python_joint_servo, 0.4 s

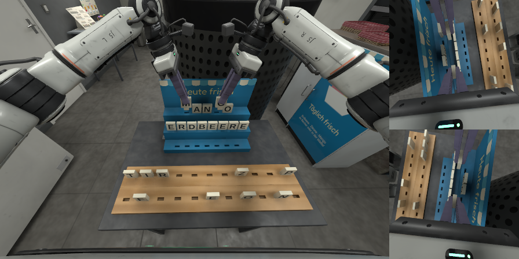R joints 88 24 -65 69 -87 100 -45, 556 -101 1071, -2 30 -95, 100 2 -2, 11. L joints 89 16 -66 66 -88 97 -38, 554 34 1071, -1 -32 -95, -100 -1 1, 11. Torso joints 385. Base. Head 0 48. Camera 149 1 1353, 67 0 -74, 0 -100 0
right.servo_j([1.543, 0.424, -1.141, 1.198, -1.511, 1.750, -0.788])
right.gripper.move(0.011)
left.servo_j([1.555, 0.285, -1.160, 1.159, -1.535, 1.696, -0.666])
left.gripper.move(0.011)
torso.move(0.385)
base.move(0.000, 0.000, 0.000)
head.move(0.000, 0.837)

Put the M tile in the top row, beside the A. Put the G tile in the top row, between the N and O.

right.servo_j([1.521, 0.348, -1.174, 1.019, -1.562, 1.684, -0.910])
right.gripper.move(0.000)
left.servo_j([1.533, 0.225, -1.192, 0.988, -1.579, 1.639, -0.793])
left.gripper.move(0.000)
head.move(-0.001, 0.837)
